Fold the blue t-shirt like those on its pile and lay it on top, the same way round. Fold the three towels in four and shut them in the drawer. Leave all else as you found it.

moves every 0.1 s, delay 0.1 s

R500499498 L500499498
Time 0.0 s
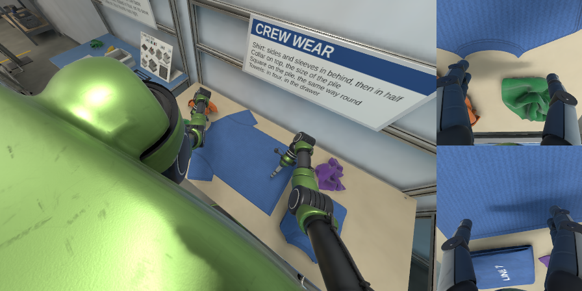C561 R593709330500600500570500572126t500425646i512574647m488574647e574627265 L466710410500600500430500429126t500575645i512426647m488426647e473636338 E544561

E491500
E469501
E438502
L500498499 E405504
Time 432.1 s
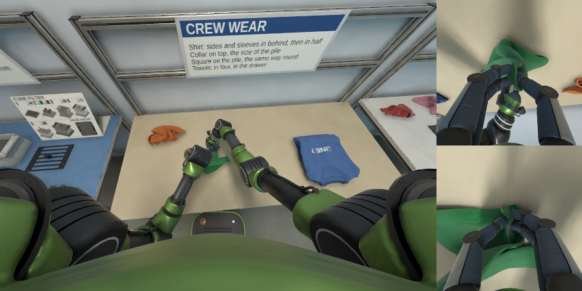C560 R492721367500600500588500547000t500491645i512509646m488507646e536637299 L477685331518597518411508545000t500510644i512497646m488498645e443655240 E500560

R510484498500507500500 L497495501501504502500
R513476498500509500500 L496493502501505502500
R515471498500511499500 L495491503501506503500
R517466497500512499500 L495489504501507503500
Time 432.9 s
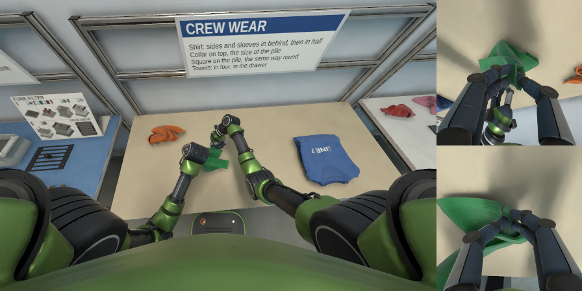C560 R501704366500600500597500524000t500491645i512509646m488507646e543645288 L474680333515597518417503556000t500510644i512497646m488498645e443656241 E500560

R521465494500517500500 L494486505501508504500
R521465494500517500500 L494485505501507504500
R522466494500518500500 L494485505501507504500
R523467494500518500500 L495485505501508503500
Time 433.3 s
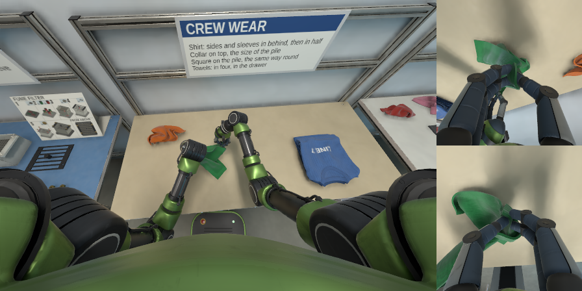C560 R508693364500600500600500506000t500491645i512509646m488507646e546648283 L472676335513598517423499563000t500510644i512497646m488498645e444656242 E500560

R522468493500518500500 L495484505501508503500
R522468492500518500500 L495483505500508503500
R521469491500519500500 L495483505500508503500
R520469492500519500500 L495482505500508503500
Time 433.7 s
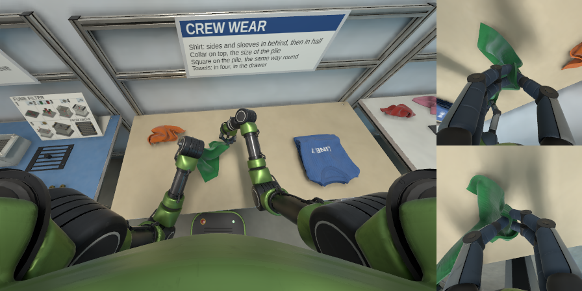C560 R515682362500600500599500485000t500491645i512508646m488507646e549650278 L470670337511598516429496570000t500510644i512497646m488498645e445656244 E500560

R520470491499519499500 L495482505500508504500
R518469491499518500500 L495481505500507504500
R517469491500518500500 L495481505500507504500
R516469491501518500500 L495479506500508503500
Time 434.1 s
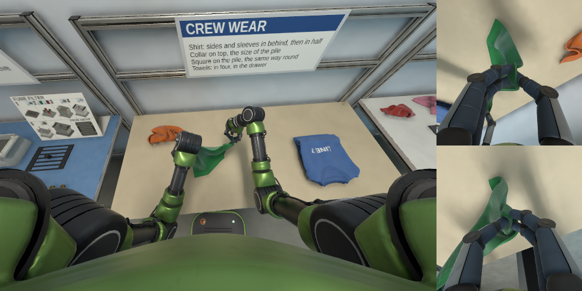C560 R522672360500600500593500464000t500492645i512508646m488507646e551651275 L468665339508598515435494576000t500510644i512497646m488498645e447656248 E500560

R515469491502518500500 L495479506500508503500
R513468491503518501500 L495478506500508503500
R513468491504518501500 L495478506500508504500
R512468490504518501500 L495477506500508504500
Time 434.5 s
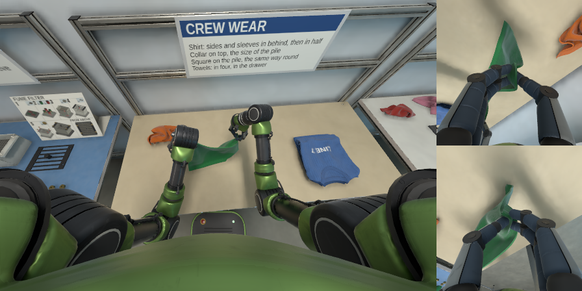C560 R527662357499600503584502446000t500492645i512508646m488507646e552651274 L466658341506599515443492581000t500510644i512497646m488498645e448655253 E500560

R512469490504518501500 L495477506500507504500
R511470490503518501500 L495477505500507503500
R510472490503517501500 L495478505500507503500
R508475491503515501500 L496480504500506503500
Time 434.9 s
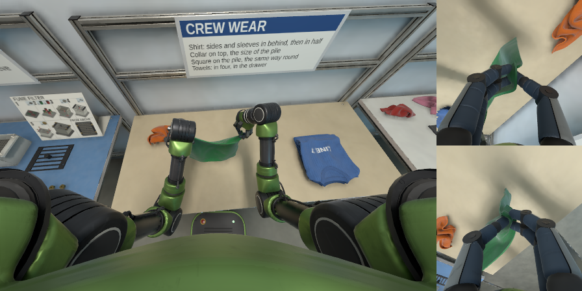C560 R531652354499600507571505430000t500492645i512508646m488507646e552652272 L465650343503599514450489586000t500510644i512497646m488498645e450655259 E500560

R506479493503513501500 L497483503500505502500
R504484494502510501500 L498487502500504502500
R503488495501507500500 L498491502
hold
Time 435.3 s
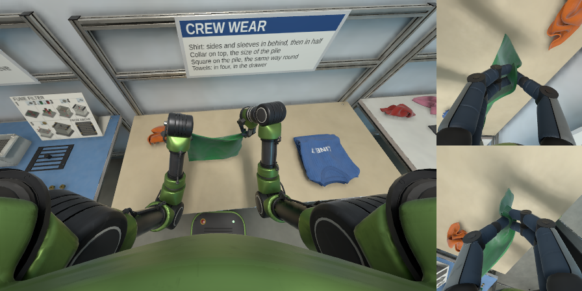C560 R533645352499599510560509421000t500492645i512508646m488507646e552652272 L464645345502599514455488589000t500510644i512497646m488498645e452654264 E500560

L499497500
hold
hold
hold
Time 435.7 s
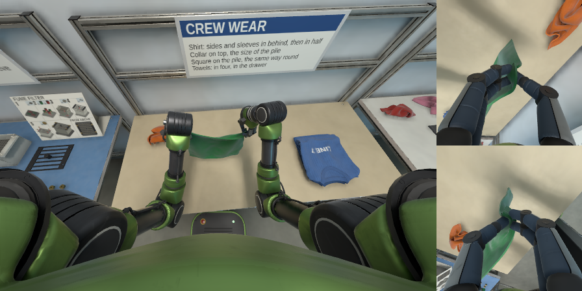C560 R533644352500599510559508419000t500492645i512508646m488507646e552652272 L463644345501599514456488589000t500510644i512497646m488498645e452653265 E500560

hold
hold
L501499499
hold
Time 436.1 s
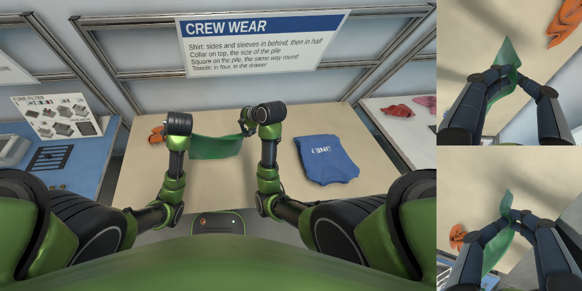C560 R533644352500599510559508419000t500492645i512508646m488507646e552652272 L463644345501599514456488589000t500510644i512497646m488498645e452653265 E500560

hold
hold
hold
hold
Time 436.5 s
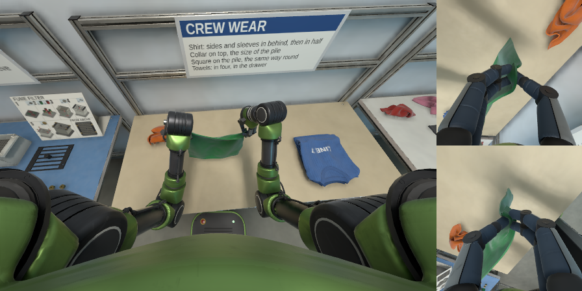C560 R533644352500599510559508419000t500492645i512508646m488507646e552652272 L464644345501599514456488589000t500510644i512497646m488498645e452653265 E500560

hold
hold
hold
hold
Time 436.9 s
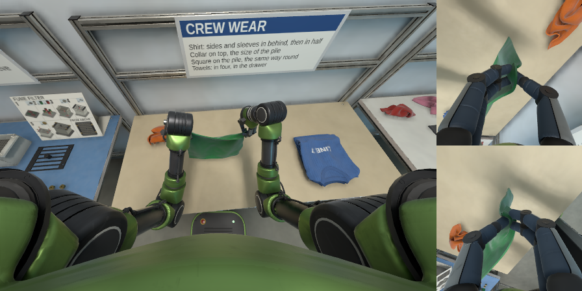C560 R533644352500599510559508419000t500492645i512508646m488507646e552652272 L464644345501599514456488589000t500510644i512497646m488498645e452653265 E500560

hold
hold
hold
hold
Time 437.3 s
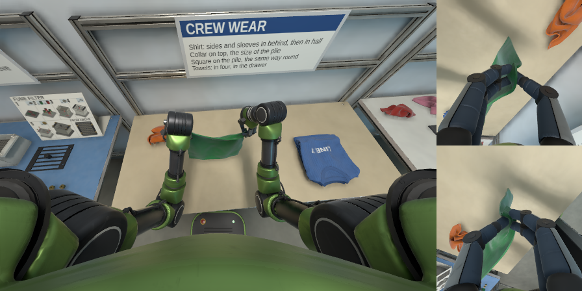C560 R533644352500599510559508419000t500492645i512508646m488507646e552652272 L464644345501599514456488589000t500510644i512497646m488498645e452653265 E500560

R502505499 L500503499
R504511500500501500500 L500507499499501500500
R506517500499501500500 L499511499
R507519501499502500500 L499512500
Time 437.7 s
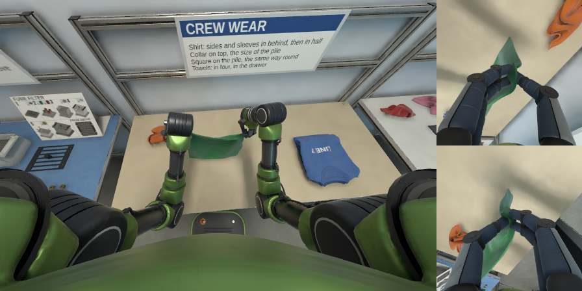C560 R534646352500599510558508419000t500492645i512508646m488507646e552652271 L464646345501599513456489589000t500510644i512497646m488498645e452654265 E500560

R507520503 L498514502499500500500
R507520503499502500500 L498515503
R505521504498502500500 L498516504498500500500
R504521505 L499516505
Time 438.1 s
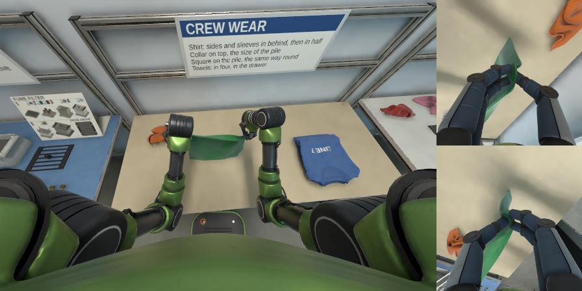C560 R536653353500600508557507418000t500492645i512508646m488507646e553653268 L463651346501599512456490589000t500510644i512497646m488498645e451654262 E500560

R502521508499501500500 L499517507498500500500
R501521511499501500500 L499518510498500500500
R499520516498501500500 L498518516498500500500
R498519521 L497518521498500500500
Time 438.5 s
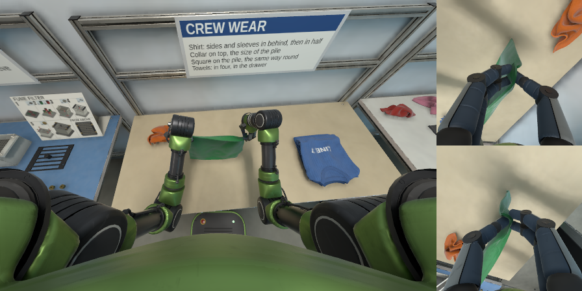C560 R537660356500600506556505417000t500492645i512508646m488507646e554653267 L463656349501600509456492590000t500510644i512497646m488498645e450654262 E500560

R498519525498500500500 L497519525497500500500
R497520527 L497521527497500501500
R498521526498500500500 L497522526
R497523525 L497523525498500500500
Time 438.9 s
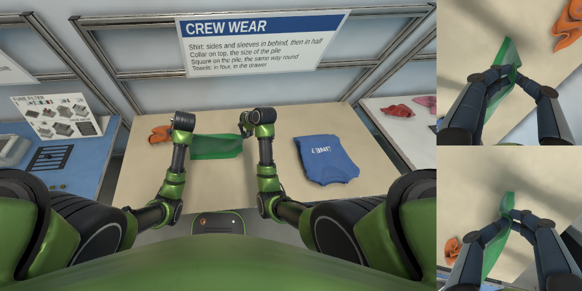C560 R536667365500600504556503417000t500492645i512508646m488507646e553652271 L462663357501600506456495590000t500510644i512497646m488498645e451653266 E500560

R498524523499500500500 L498525523498500500500
R497526523499500500500 L498526523498500500500
R498527522 L497527522498500500500
R498527522499500500500 L497527522498500500500
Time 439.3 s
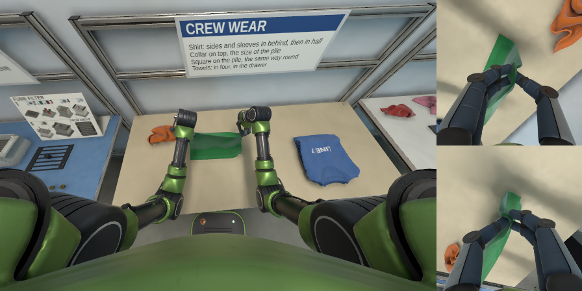C560 R535676373500600502556501417000t500492645i512508646m488507646e553651276 L461672366501600503456498590000t500510644i512497646m488498645e451652271 E500560

R498527522 L498527522498500500500
R498526521499500500500 L498526521
R498524520 L498524521
R498522519 L498523519500500500500
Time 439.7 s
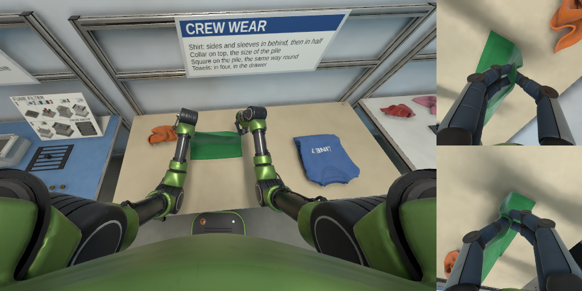C560 R534685380500600500556500417000t500492645i512508646m488507646e552649281 L460681373501600500456500590000t500510644i512497646m488498645e452651275 E500560

R498521518 L498521518
R498520517 L498520517
R498518517 L498518516
R498517516 L498517516
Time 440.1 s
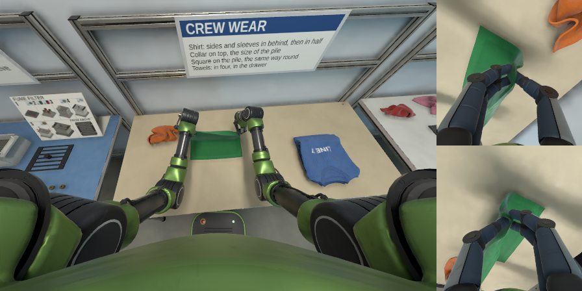C560 R534692387500600500556500417000t500492645i512508646m488507646e552646286 L460688379501600500456500590000t500510644i512497646m488498645e452649279 E500560

R499516514 L498516514
R499515513 L499514513
R499513512 L499513512
R499511510 L499512510
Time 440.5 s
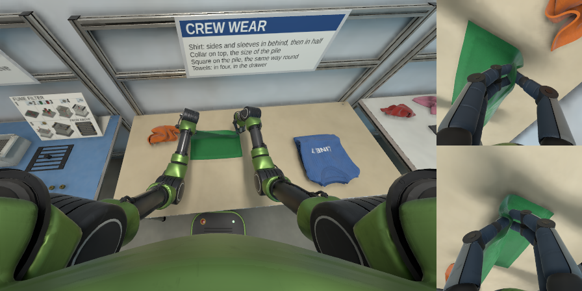C560 R533698392500600500556500417000t500492645i512508646m488507646e552644290 L459694384501600500456500590000t500510644i512497646m488498645e452647283 E500560

R499508506 L499508507
hold
hold
R500499499
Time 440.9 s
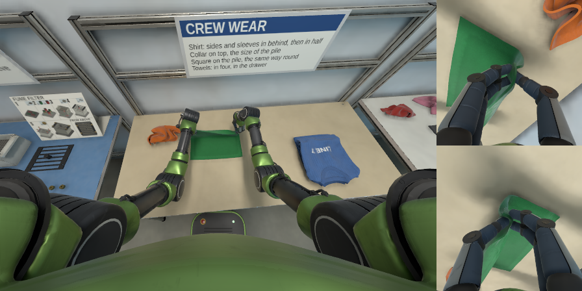C560 R533700394500600500556500417000t500492645i512508646m488507646e551642293 L459697387501600500456500590000t500510644i512497646m488498645e452646285 E500560

hold
hold
R501499495 L500500496501501500500
R501499491 L500500494503502501500
R501499487 L501501491504502501500
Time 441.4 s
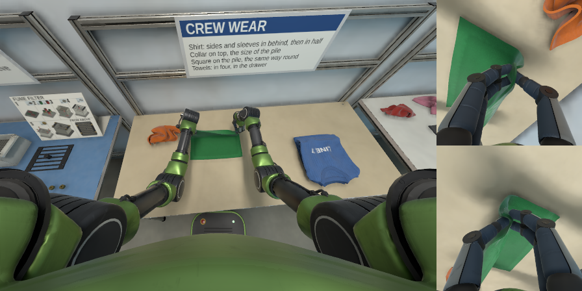C560 R533700393500600500556500417000t500492645i512508646m488507646e551643293 L459697387501600501457500590000t500510644i512497646m488498645e452646285 E500560

R502499485 L501501489505503501500
R502500483 L501503487506503501500
R502500482 L501504485507503501500
R502502481 L502506484507502501500
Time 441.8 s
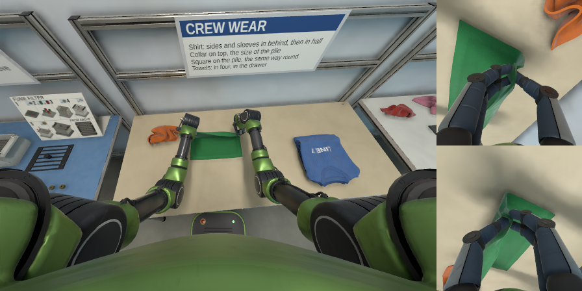C560 R533700389500600500556500417000t500492645i512508646m488507646e552645288 L459698383499600507460494591000t500510644i512497646m488498645e452649280 E500560

R502503480 L502508482507502500500
R502507479 L502511480508501500500
R502510479 L501514479508501501500
R502513478 L501516477508500501500
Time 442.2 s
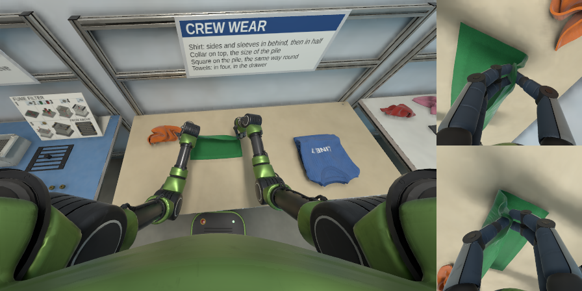C560 R534702383500600500556500417000t500492645i512508646m488507646e552648282 L460701378499599515461486591000t500510644i512497646m488498645e451652270 E500560

R502514478 L502517477508500501500
R502516478 L502517476509500501500
R502515478 L502517477509500501500
R502515478 L502517477509500501500
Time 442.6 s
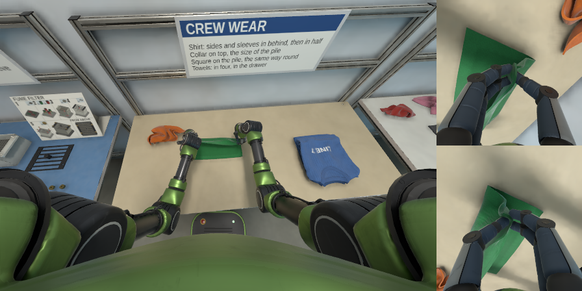C560 R535707376500600500556500417000t500492645i512508646m488507646e553651276 L460706371498597524461477589000t500510644i512497646m488498645e449655259 E500560

R502515478 L502516478509500501500
R502514480 L502516478509500500500
R502513481 L501516479508500500500
R502513482 L501515481507500500500
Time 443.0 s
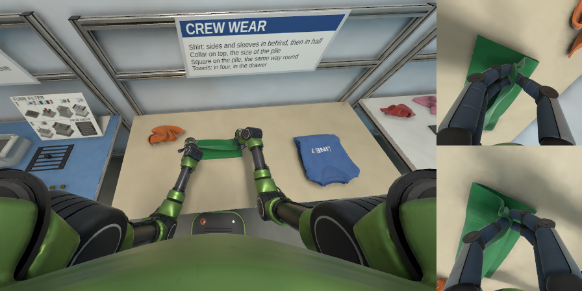C560 R535712370500600500556500417000t500492645i512508646m488507646e554653269 L461712364497594534461467586000t500510644i512497645m488498645e446656249 E500560

R502512483 L501513483506500501500
R502511486 L501512486505500501500
R502510489 L500511488504501501500
R501510492 L501510491
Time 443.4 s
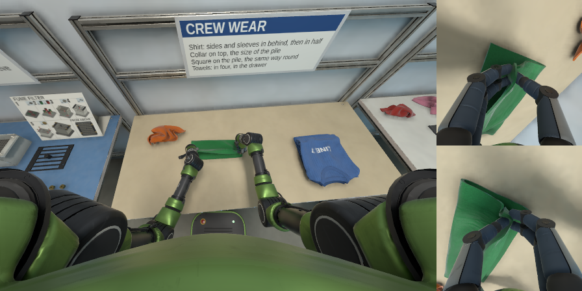C560 R536716365500600500556500417000t500492645i512508646m488507646e554654264 L461716360496591540462461584000t500510644i512497645m488498645e444656242 E500560

R500509493 L500509493501500500500
R500506496 L500506496
hold
R500501499
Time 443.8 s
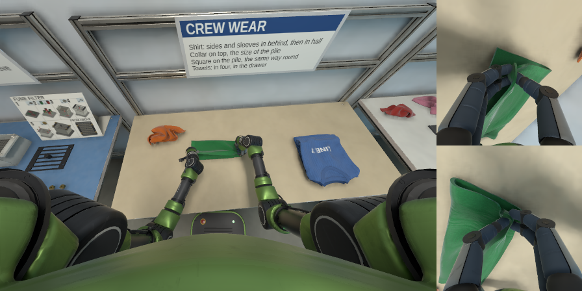C560 R536719363500600500556500417000t500492644i512508646m488507646e554654263 L461719358496591542462460583000t500510644i512497645m488498645e444656240 E500560

hold
hold
R499494502 L500496500
R499488505 L500493501
R498483508 L500491502
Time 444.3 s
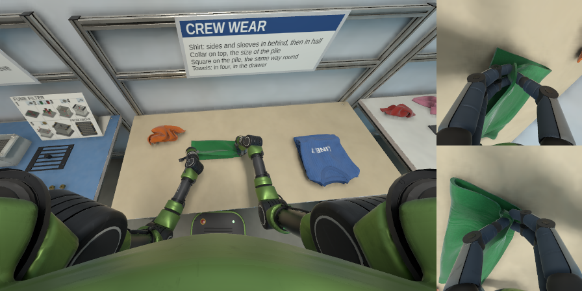C560 R536718363500600500556500417000t500492644i512508646m488507646e554654263 L461719358496591542462460583000t500510644i512497645m488498645e444656240 E500560

R498481510 L499490503
R498480512 L499489504
R498480515 L499487505
R497480518 L499486507
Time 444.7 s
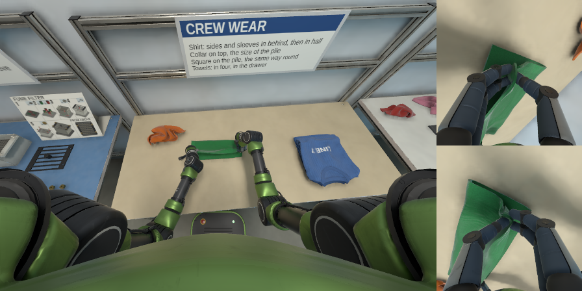C560 R535712367500600500556500417000t500492644i512508646m488507646e554654265 L461716359496591542462460583000t500510644i512497645m488498645e444656240 E500560

R497480521 L499486509
R496480527 L499485512
R496480531 L499485514
R496481532 L499485515
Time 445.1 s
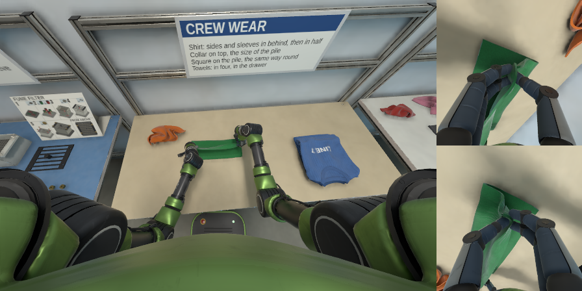C560 R534706375500600500556500417000t500492644i512508646m488507646e553652272 L461711363496591542462460583000t500510644i512497645m488498645e445656242 E500560

R497485529 L499487514
R498491518 L499493508
R499499507 L500499501
R501508496 L501507493
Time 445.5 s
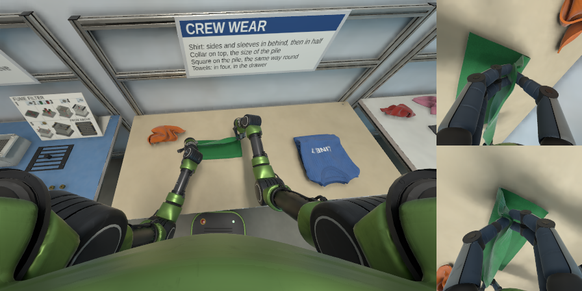C560 R533702383500600500556500417000t500492644i512508646m488507646e552648282 L461708366496591542462460583000t500510644i512497645m488498645e446656245 E500560

R502515488 L501512488501500500500
R502519483 L502515486
R503520481 L501515486
R503520479 L501514486
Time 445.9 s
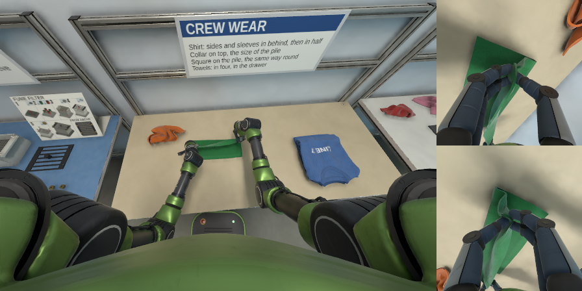C560 R534707380500600500556500417000t500492644i512508646m488507646e553649280 L461712364496591542462460583000t500510644i512497645m488498645e445656244 E500560

R503519478 L501513486
R503517478 L501512487
R503516480 L501511489
R502514483 L500509491
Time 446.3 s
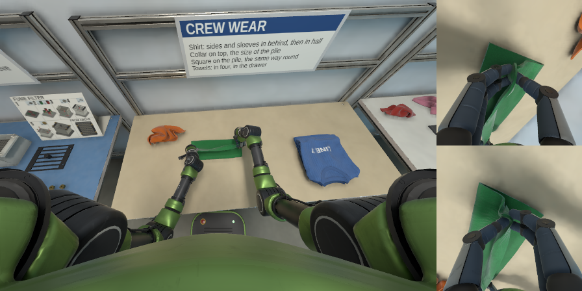C560 R535712374500600500556500417000t500492644i512508646m488507646e553652273 L461716360496591542462460583000t500510644i512497645m488498645e444656241 E500560

R502513486 L500508493
R502511490 L500506494
R502510492 L501505496
R501507495 L501503497
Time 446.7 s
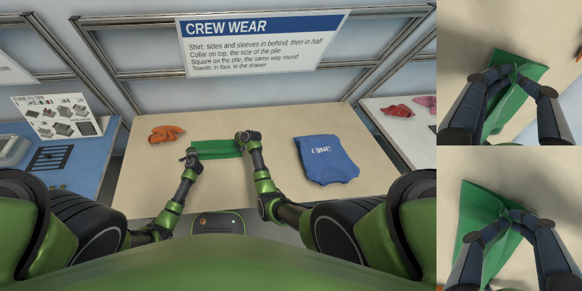C560 R535717369500600500556500417000t500492644i512508646m488507646e554653269 L461719357496591542462460583000t500510644i512497645m488498645e444655239 E500560

hold
R500501498
hold
hold
hold
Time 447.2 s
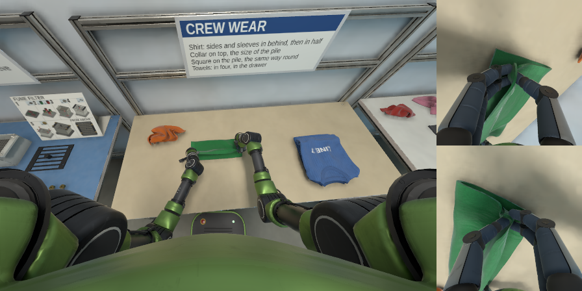C560 R536719368500600500556500417000t500492644i512508646m488507646e554653268 L462720357496591542462460583000t500510644i512497645m488498645e444655239 E500560

R501500497t500528482i500478488m500478488 L500499497t500473484i500520488m500519488
R501500495t500510493i500494495m500494495 L500499495t500490494i500503496m500502496
R501500494t500488500i500512500m500513500 L500499494t500510501i500483501m500482501
R501500494t500480501i500519501m500520501 L500499495t500518502i500476501m500476501
R501500494t500477502i500521501m500522501 L500499495t500522503i500476501m500475501
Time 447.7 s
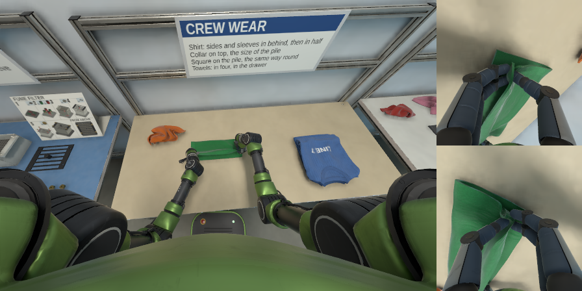C560 R536719367500600500556500417007t500488643i512512645m488512645e554653267 L462719356496591542462460583006t500513643i512489645m488490645e443655238 E500560

R501499495t500481501i500512501m500513501 L500499495t500513502i500485501m500486501
R501499495t500494500i500504500m500504500 L500500495t500504500i500489501m500495500
R501499495t500501500 L501501495i500491502
R501500495 L501501495i500491502m500499501
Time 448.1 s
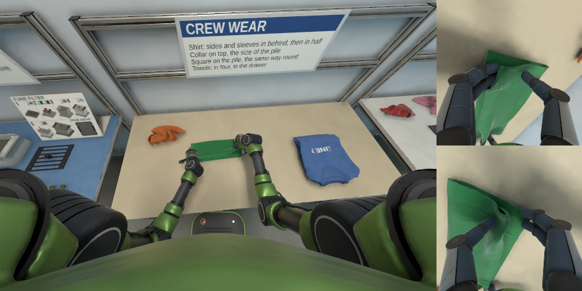C560 R536719365500600500556500417042t500468645i512528647m488528646e554654265 L462719355496591542462459583037t500529646i512476645m488473646e443655237 E500560

R501500495 L500501495i500491502
R501500495 L500501495i500490502
R501500495 L500501495i500490502
R501499495 L500501495i500490502
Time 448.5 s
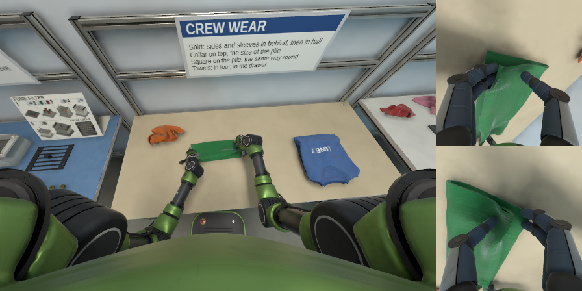C560 R537719364500600500556500417039t500471645i512528647m488528646e554654264 L462719354496591542462460583038t500528645i512474645m488473647e442655236 E500560

R501498496 L500500495
R501493497 L499495496i500490502
R500487498 L499489497
R500481499 L499482498i500492502
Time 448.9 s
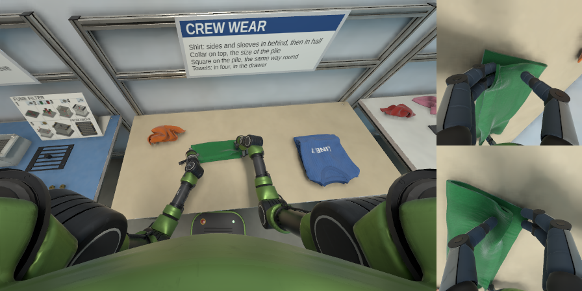C560 R537718363500600500556500417039t500471645i512528647m488528646e555654263 L462718353496591542462460583040t500528645i512470647m488472647e442655235 E500560

R500476499 L500477499i500497501m500500499
R500474499 L500474500i500505499
R500474499 L500474499i500508499
R500476499 L500476499i500507499
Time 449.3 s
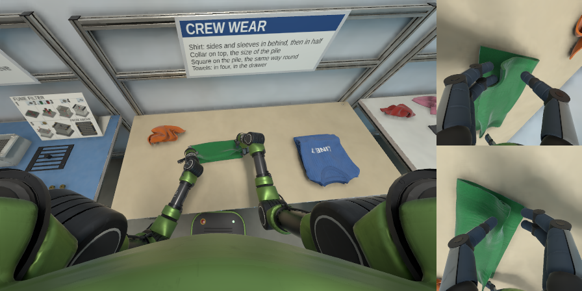C560 R537711363500600500556500417039t500471645i512528647m488527646e555654262 L462711352496591542462460583041t500528645i512467647m488473646e441655234 E500560

R500479500 L500479499
R500485499 L500485500
hold
L500497499
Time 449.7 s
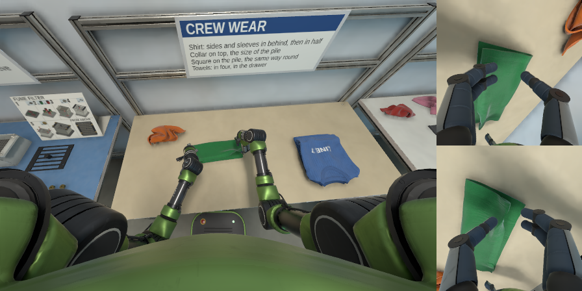C560 R537705363500600500556500417039t500471645i512528647m488527646e555654262 L462705353496591542462460583039t500528645i512472647m488473646e441655233 E500560

L500499499
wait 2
L500499500500498496500
L501498501501495492500
L501496502501493489500
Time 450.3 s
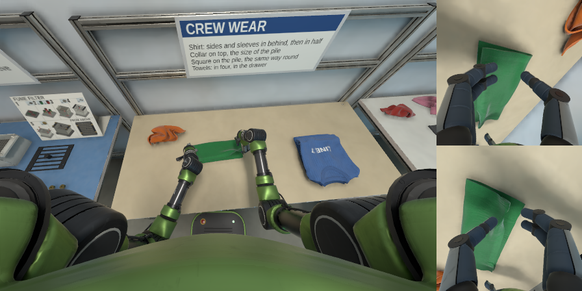C560 R537704363500600500556500417039t500471645i512528647m488527646e555654262 L462704353498591542460460583039t500528645i512472647m488473646e441655233 E500560

L502495502501492488500
L502495502501492487500
L503495502502492487500
L503494502502491486500
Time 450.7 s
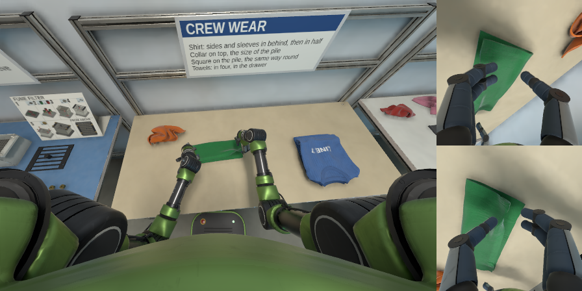C560 R537704363500600500556500417039t500471645i512528647m488527646e555654262 L463703354506590543448466578039t500528645i512472647m488473646e442655233 E500560

L502494503502491486500
L502493503502490485500
L502492504502490485500
L502491504502490485500
